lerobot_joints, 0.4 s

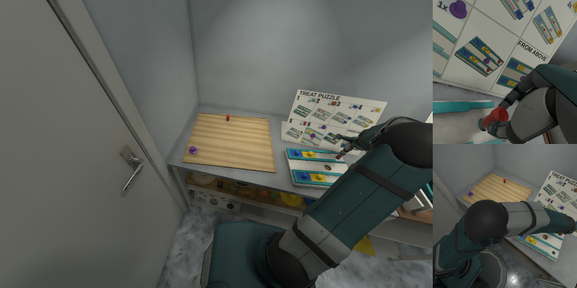R joints 41 35 93 14 -1, 556 -411 77, 1 -2 -100, 76 -65 2, 10, tips 15 29 125, 15 65 126, 7 45 65. Torso joints 530. Base. Camera 17 183 678, 64 9 -76, 14 -99 0
{"j1.pos": 41.0, "j2.pos": 34.7, "j3.pos": 93.2, "j4.pos": 14.1, "j5.pos": -0.6, "grip.pos": 11, "thumb_x.pos": 15.0, "thumb_y.pos": 29.4, "thumb_z.pos": 124.6, "index_x.pos": 15.4, "index_y.pos": 65.2, "index_z.pos": 125.7, "middle_x.pos": 6.8, "middle_y.pos": 44.6, "middle_z.pos": 64.7, "t1.pos": 530.3, "forward.pos": 0.0, "left.pos": 0.0, "turn_left.pos": 0.0}

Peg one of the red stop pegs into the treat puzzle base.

{"j1.pos": 41.0, "j2.pos": 35.5, "j3.pos": 93.5, "j4.pos": 13.1, "j5.pos": -0.6, "grip.pos": 0, "thumb_x.pos": 16.0, "thumb_y.pos": 38.3, "thumb_z.pos": 123.0, "index_x.pos": 16.3, "index_y.pos": 57.3, "index_z.pos": 123.8, "middle_x.pos": 6.8, "middle_y.pos": 44.6, "middle_z.pos": 64.6, "t1.pos": 530.3, "forward.pos": 0.1, "left.pos": 0.0, "turn_left.pos": 0.0}
